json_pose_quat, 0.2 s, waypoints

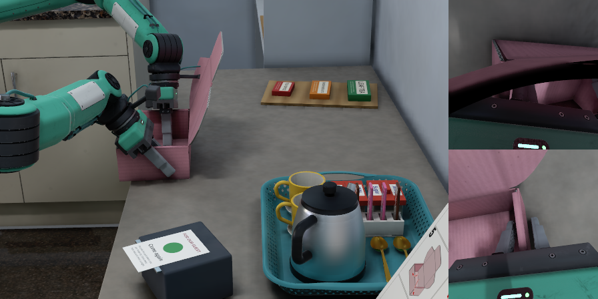R 628 -64 829, 62 2 -79, 3 -100 0, 27. L 613 102 815, 2 -35 -94, 0 -94 35, 0. Base. Camera 773 -1410 1460, -2 91 -41, 100 1 -3
{"right": {"position": [0.628, -0.064, 0.829], "rotation": [0.008, -0.945, -0.016, -0.326], "gripper": 0.027}, "left": {"position": [0.613, 0.102, 0.815], "rotation": [0.177, 0.984, 0.001, 0.009], "gripper": 0.000}, "base": [0.000, 0.000, 0.000]}

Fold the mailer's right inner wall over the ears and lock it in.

{"right": {"position": [0.627, -0.065, 0.856], "rotation": [0.006, -0.950, -0.016, -0.313]}, "left": {"position": [0.612, 0.103, 0.796], "rotation": [0.171, 0.985, 0.000, 0.003]}, "base": [0.000, 0.000, 0.001]}
